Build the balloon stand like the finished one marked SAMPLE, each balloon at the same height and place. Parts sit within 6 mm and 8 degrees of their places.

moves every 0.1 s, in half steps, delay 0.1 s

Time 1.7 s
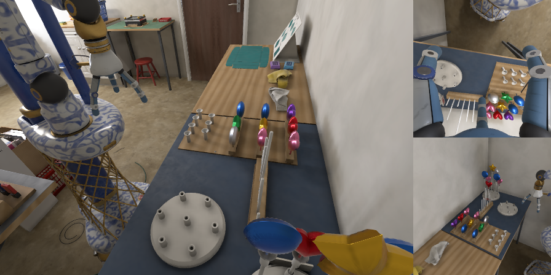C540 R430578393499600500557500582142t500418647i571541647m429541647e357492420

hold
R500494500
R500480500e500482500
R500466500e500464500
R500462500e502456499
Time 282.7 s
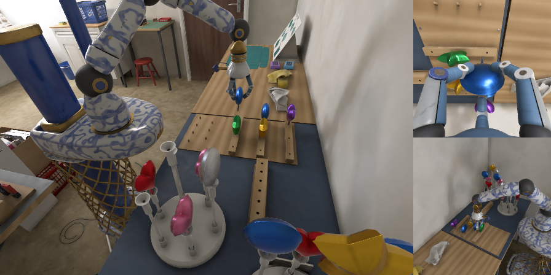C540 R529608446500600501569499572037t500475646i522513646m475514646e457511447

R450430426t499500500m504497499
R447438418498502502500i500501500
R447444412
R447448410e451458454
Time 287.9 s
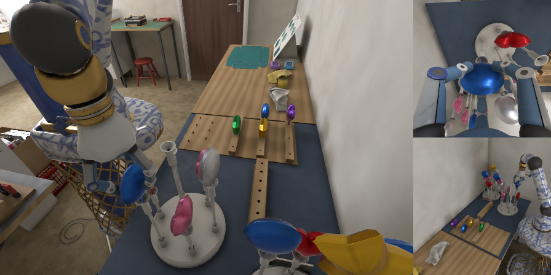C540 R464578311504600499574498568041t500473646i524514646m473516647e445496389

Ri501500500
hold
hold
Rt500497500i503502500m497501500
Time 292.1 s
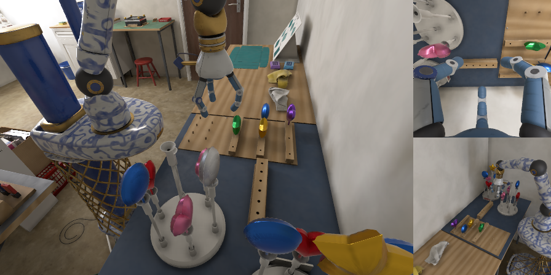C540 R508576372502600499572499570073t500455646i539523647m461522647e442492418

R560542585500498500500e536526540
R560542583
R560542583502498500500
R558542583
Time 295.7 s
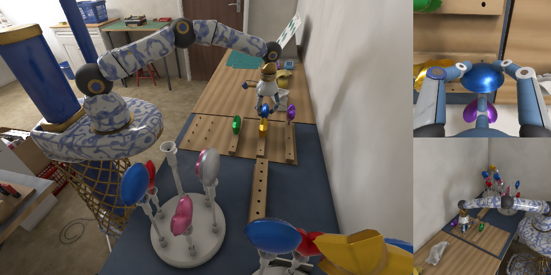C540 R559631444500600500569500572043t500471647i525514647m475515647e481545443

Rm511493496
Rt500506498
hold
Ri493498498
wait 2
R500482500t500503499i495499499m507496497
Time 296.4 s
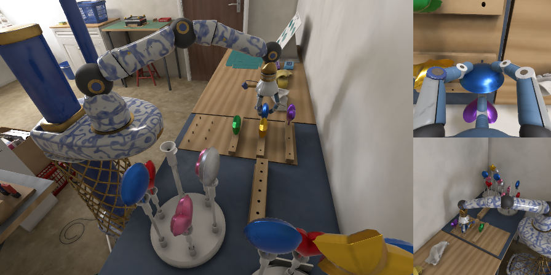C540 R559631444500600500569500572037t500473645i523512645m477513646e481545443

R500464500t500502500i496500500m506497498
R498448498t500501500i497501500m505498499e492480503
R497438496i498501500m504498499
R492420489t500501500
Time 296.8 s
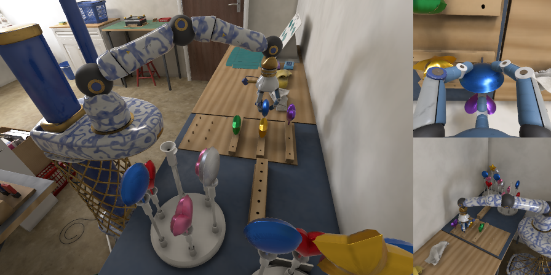C540 R559624444500600500569500572038t500473646i523513646m477513646e480542443

R486404480t500500499i498501500
R478398469m504498499
R472402460t499500500i499501500
R466408449
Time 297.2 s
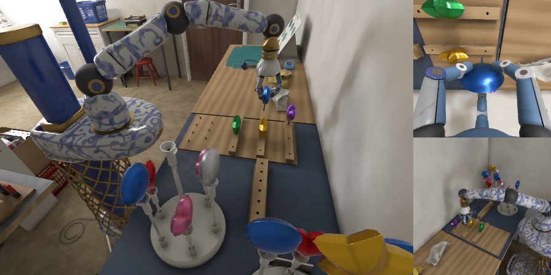C540 R557605440501600500569499572039t500472645i524513646m476514647e476531442

R463410442498502502500e467442486
R458416438e465446486
R458422435500502500500e464446480
R453428429i499502500
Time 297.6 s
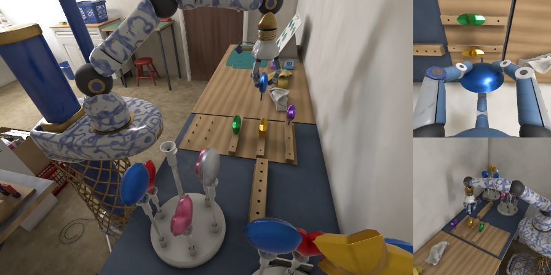C540 R549587429500600500570500572040t500472646i524513646m476514647e468518438

R450434426
R450440424498502502500
R447444420m504498498
R444450417
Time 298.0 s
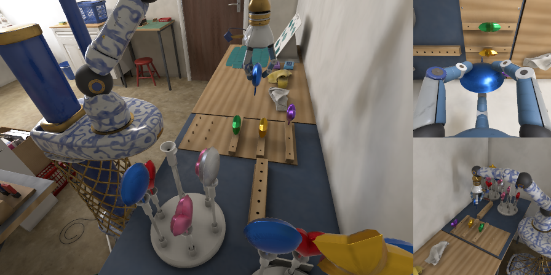C540 R539572413501600501571499571040t500472646i524513646m476514647e460506433

R440458415500502502500e463464474
R438466416e463468476
R436474414e462470472
R434482414498502500500e460472469
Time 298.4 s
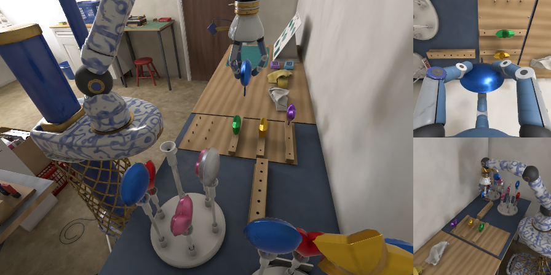C540 R527563396500600501571499570040t500472646i524513646m476514646e451498426

R432488415e460474471
R428496417
R425502420
R421508423500502502500
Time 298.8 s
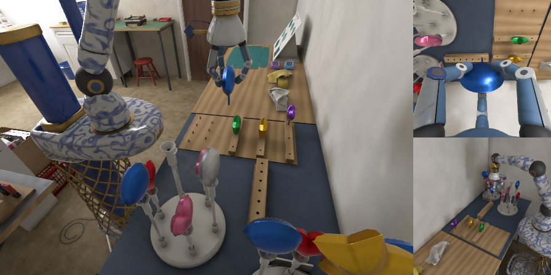C540 R513560378501600501572499570040t500472646i524513646m476514646e442492420

R419512423
R420516427
R418518429498502500500e466488480
R416520432
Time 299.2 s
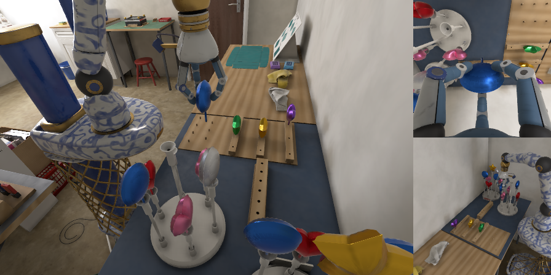C540 R496563362500600502572499569040t500472646i524513646m476514646e434488413

R418522438
R427520446
R443516457
R469508477
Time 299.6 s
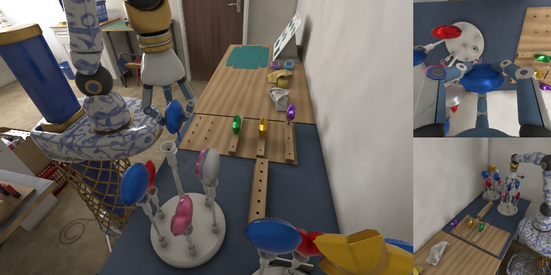C540 R480567350501600501573499568040t500472646i524513646m476514646e427486408

R490502492
hold
hold
R498512502500502500500t500499500m503499499
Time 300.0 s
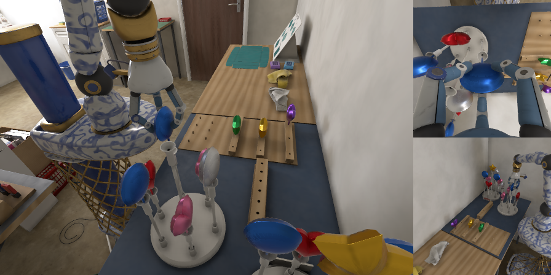C540 R475568345500600501573499568040t500472646i524513646m476514646e426486407

R496524503500504500500
R496524503500504500500m502499499
R500518500i500501500m502499500
R500516500
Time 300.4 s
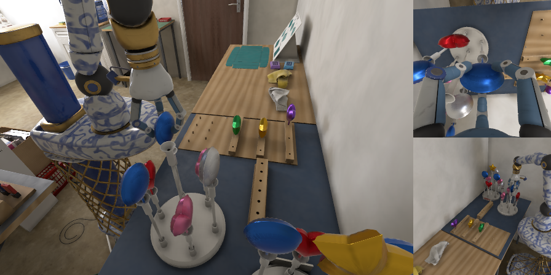C540 R474572346500600501574499567041t500471646i524514646m475514646e427486408

R500516500
R500518500t500499500
R500520500i500501500
R500514500m502499499
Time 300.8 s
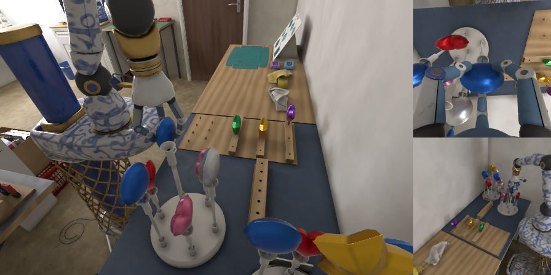C540 R474576346500600501574499567042t500471646i525514646m475515647e428487408

hold
hold
hold
R502498500495500497500
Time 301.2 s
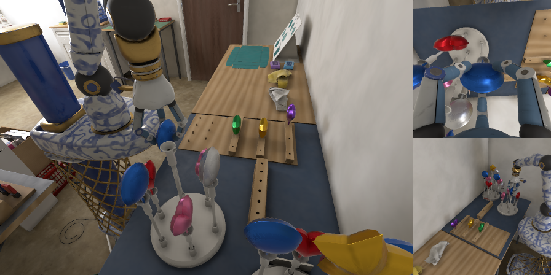C540 R474578346500600501575499567043t500470646i525514647m475515647e429487408

R502498502491500496500
hold
hold
hold
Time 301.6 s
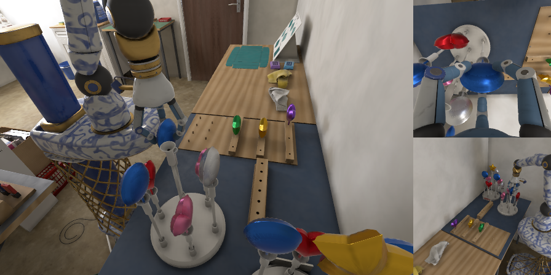C540 R474577346502600497574500567043t500470646i525514647m475515647e425486408

hold
hold
R498500498500500502500
hold
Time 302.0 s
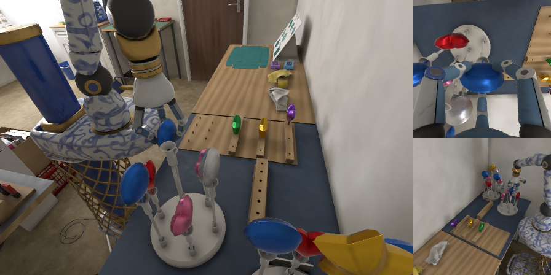C540 R474577346502600497574501567043t500470646i525514647m475515647e425486408

hold
Ri500500499
hold
Ri500499500m501499500
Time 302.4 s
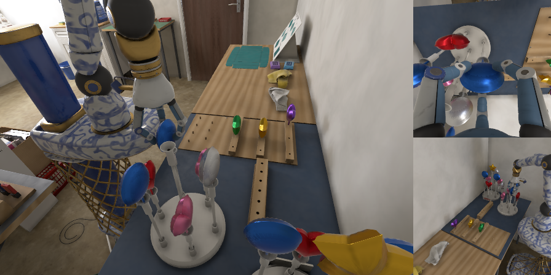C540 R474577346501600497574501567043t500470646i525514646m475515647e426486408

Ri500500501
Ri500501501m499500500
Rt500498500i501502500m499501500
hold
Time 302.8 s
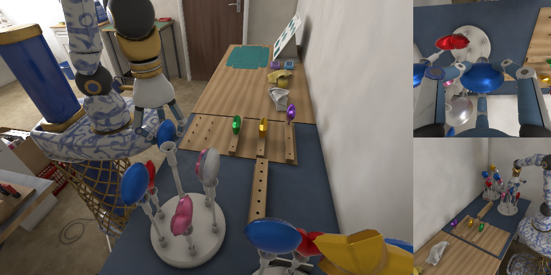C540 R474577346501600497574501567043t500470646i526514647m474515647e426486408

hold
Ri501501500m498501500
Ri501501500
hold
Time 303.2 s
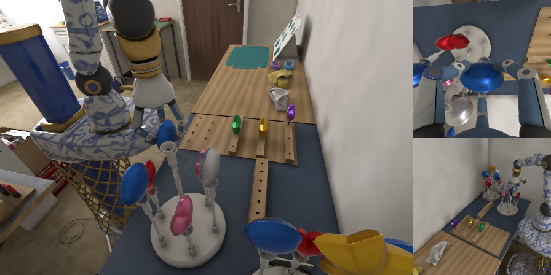C540 R474577346501600497574501567046t500468646i527516646m474516647e426486408

hold
hold
Rt500497500i503501500m498501499
Rt500492500i508504500m493504499
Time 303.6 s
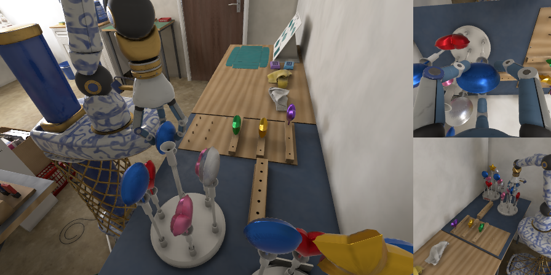C540 R474577346501600497574501567048t500468646i528516646m472516647e426486408

Rt500489500i510506500m490505500
hold
hold
Ri502501500
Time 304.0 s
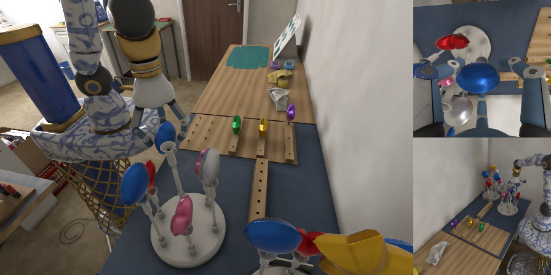C540 R474577346501600497574501567069t500457646i537521646m463521647e426486408

Rm499501500
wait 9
R499500496504504499500t500504500i496497500m504497500
R499500492508506499500
R500502490510506498500t500504500m504497500
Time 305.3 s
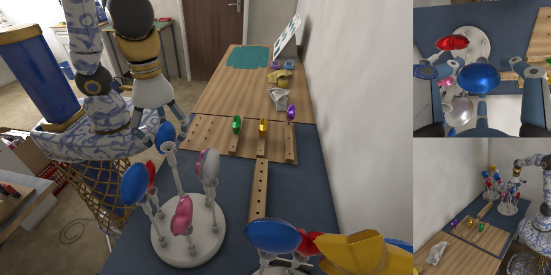C540 R474577345502600499576500565068t500458646i536521647m463521647e427486408

R501502492510504498500t500504500i496498500m505498500
R501500494508504499500t500504500i496498500m505498500
R500500498t500504500i496498500m505498500
Rt500504500i496498500m505497500
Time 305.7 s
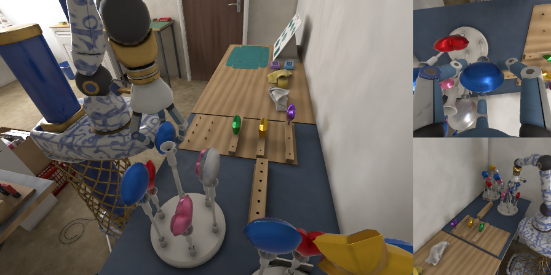C540 R474578344503600505578495563057t500463646i532518647m469518647e432488406

Rt500504500i496498500m504497500
Rt500504500i496498500m504497500
Rt500504500i496498500m505497500
Rt500504500i496498500
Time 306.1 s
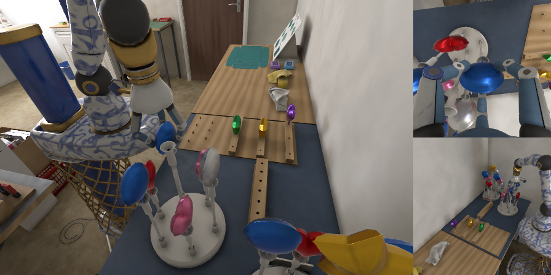C540 R474578344503600505578495563047t500468646i527516646m474515647e432488406

Rt500504500i496498500m501500500
Rt500501500i497498499m504498499
Rt500504499i493496498m509495497
Rt500505498i491495496m512493495
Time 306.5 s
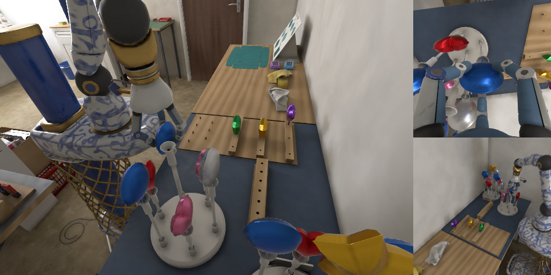C540 R474578344503600505578495563043t500471646i525515647m474515647e432488406

Rt500506498i491496497
Ri492498497
Rm510495496
hold
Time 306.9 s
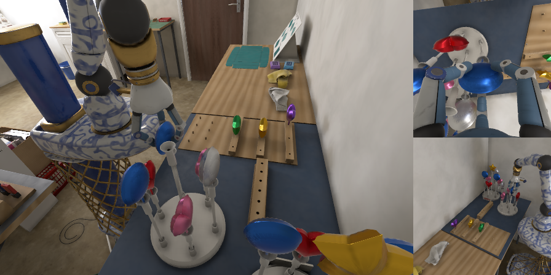C540 R474578344503600505578495563039t500472646i524513646m476513646e432488406

R500500500498500500500t500503499i494499498m508497497
R501500506492500501500t500501499i496500499m506498498
R502500512484500503500t500500499i498501500m504499499e473492517
R503500516480500504500t500499500i499502500m503499499
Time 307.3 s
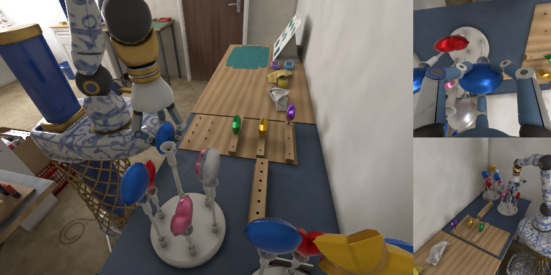C540 R474578345502600501578498563039t500472645i524513646m476513646e431487407

R503502516480500502500i499502500
R501502508486500501500t500499501i500502500m502500499
R500500502
Rt500499500
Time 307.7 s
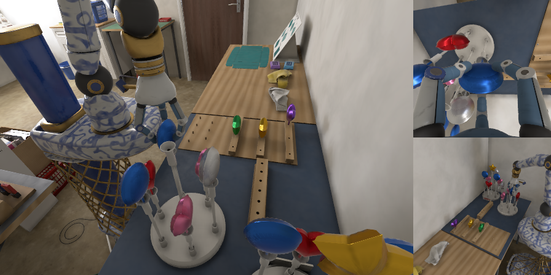C540 R474578347501599489578506563041t500471646i525514646m476513646e422485409

Rt500499500i500501500m502499500
Rm501499500
hold
hold
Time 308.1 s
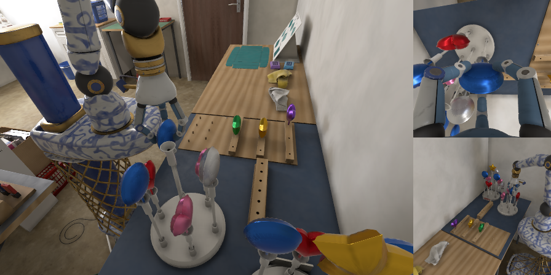C540 R475578347501599489578506563043t500470646i525515646m475514646e422485409

R500498500504500501500
R500498498509500503500
hold
hold
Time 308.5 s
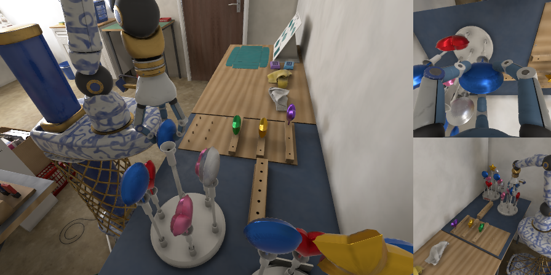C540 R475578347500600492578505563043t500469646i525515646m475514647e425486409

hold
hold
hold
Rm501500500
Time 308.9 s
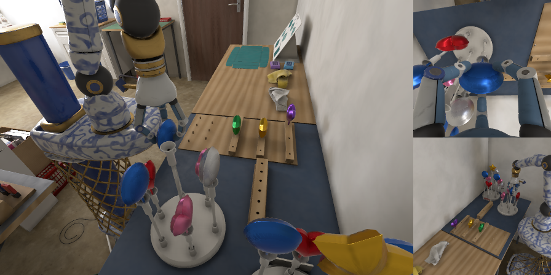C540 R475578347500600493578505563043t500469646i525515646m475514647e426486409

hold
Ri501500500m499500500
Rt500498500i501501500m499500500
Ri502501500m499501500
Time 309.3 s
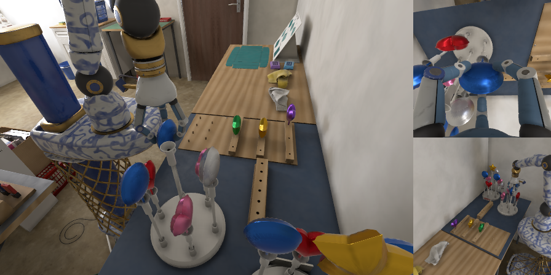C540 R475578347500600493578505563044t500469646i526515646m474514647e426486409

Ri501501500
hold
Ri501500500m498501500
Ri501501500
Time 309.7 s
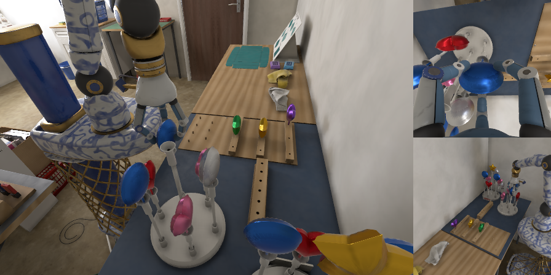C540 R475578347500600493578505563047t500467646i527516646m474515647e426486409

Rm498501500
hold
Rt500496501i504502501m496502500
Rt500491501i508504501m492505500
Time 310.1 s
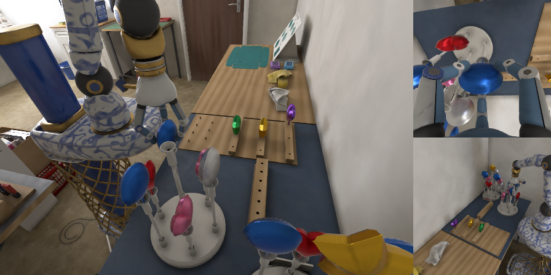C540 R475578347500600493578505563049t500467646i528517646m472516647e426486409

Rt500489500i510505500m491506499
Rt500492500m493504500
hold
Rm498501500
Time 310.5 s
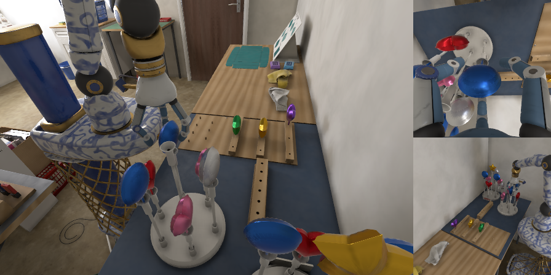C540 R475578347500600493578505563069t500457647i537521647m464521647e426486409

hold
hold
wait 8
R503498493506500501500t500504500i497499500m503499500
R506498487514500501500t500505500i496498500m504498500
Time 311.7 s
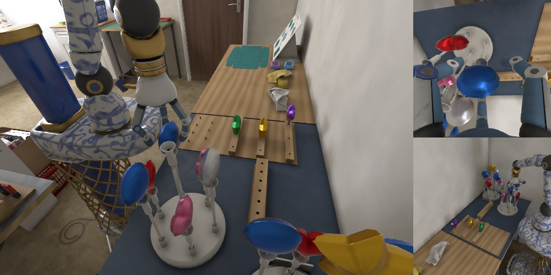C540 R475578347500600493578505563072t500456647i538522646m462522647e426486409

R509500484517500503500t500505500i496498500m504498500
R508500486514500501500t500505500i496498500m504497500
R503498493508500501500t500505500i496498500m504497500
Rt500506500i496498500m504497500
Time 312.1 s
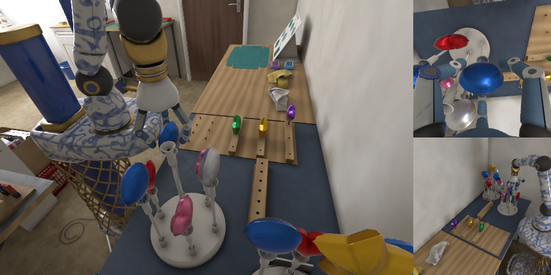C540 R476578344498600503578500563063t500462647i535520646m466520647e436489408

R500500500t500506500i496498500m505498500
Rt500506500i496498500m505498500
Rt500506500i496497500m505498500
Rt500506500i496497500m504497500
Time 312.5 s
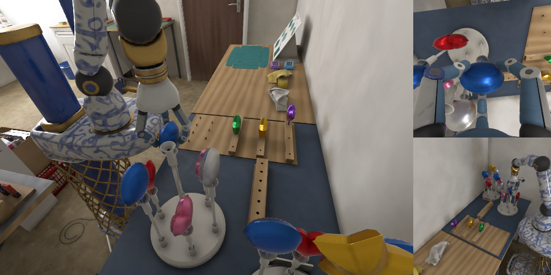C540 R476578344498600504578499563051t500469647i530518646m471517647e437489407

Rt500506500i496498500m504497500
Rt500506500i496498500m504497500
Rt500500499i496498500m500499500
Rt500502499i499499500m502498499
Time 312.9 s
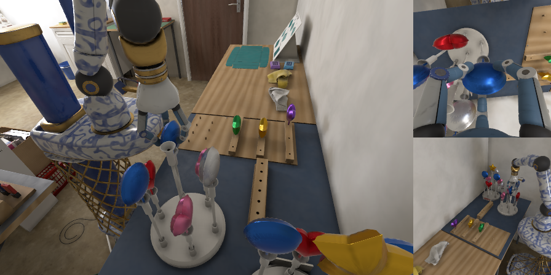C540 R476578344498600504578499563041t500475647i526515647m474515647e437489407

Rt500505498i495498498m507495497
Rt500510497i492496497m512493496
Ri491496497m512493496
hold
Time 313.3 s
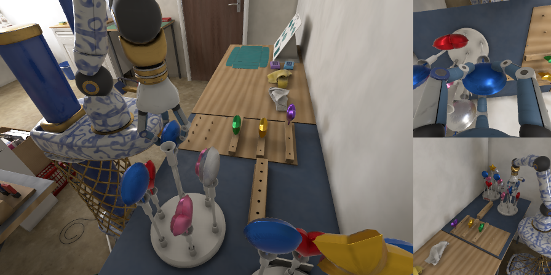C540 R476578344498600504578499563037t500477646i524513646m475515647e437489407

Rm511492496
Rt500505498i495499498m508493496
R496500501497498496500t500503499i498501500m506494498
R492500503494496491500t500502499i499502500m504495498
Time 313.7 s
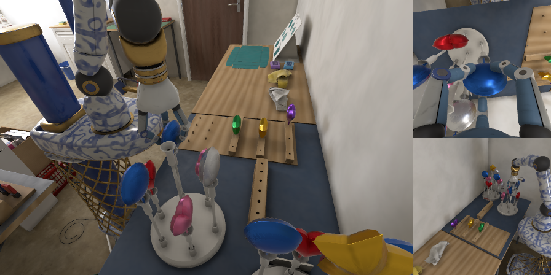C540 R476578344498600504578499563034t500478646i522512645m476515647e437489407

R489500506491496485500t500501500i500503501m503496499
R487500506489496482500i501503500m502496499
R487502504489496484500t500501500
R489502504492496487500i501502500m502497499
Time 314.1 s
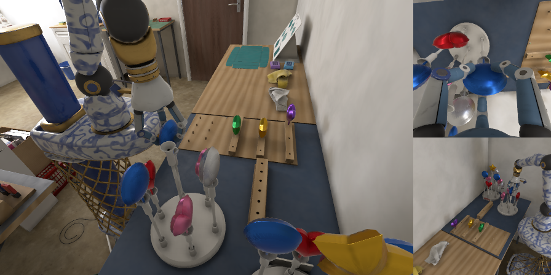C540 R475578345507600498576495565036t500477646i523513646m475515647e425486407

Rt500501499i501501500m502498499
R500500502500498498500
hold
R500500500t500501500
